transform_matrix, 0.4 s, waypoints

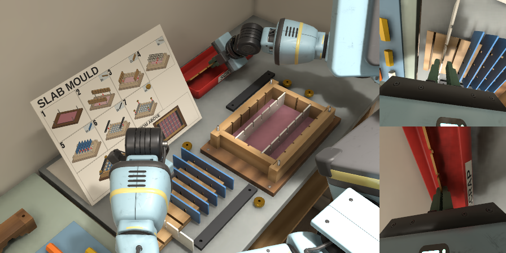R 812 -144 34, 67 6 -74, -74 -9 -67, 3. L 472 368 71, 0 0 -100, 15 -99 0, 17. Base. Camera -92 717 971, 55 -46 -70, -66 -75 -2
right matrix: 0.111 -0.737 0.667 0.812 -0.994 -0.091 0.064 -0.144 0.013 -0.670 -0.743 0.034; gripper: 0.003
left matrix: 0.989 0.151 -0.004 0.472 0.151 -0.989 0.003 0.368 -0.004 -0.003 -1.000 0.071; gripper: 0.017
base: 0.000 0.000 0.000

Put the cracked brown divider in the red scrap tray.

right matrix: 0.109 -0.737 0.667 0.812 -0.994 -0.090 0.063 -0.144 0.014 -0.669 -0.743 0.030; gripper: 0.000
left matrix: 0.989 0.147 -0.003 0.472 0.147 -0.989 -0.007 0.369 -0.004 0.007 -1.000 0.071
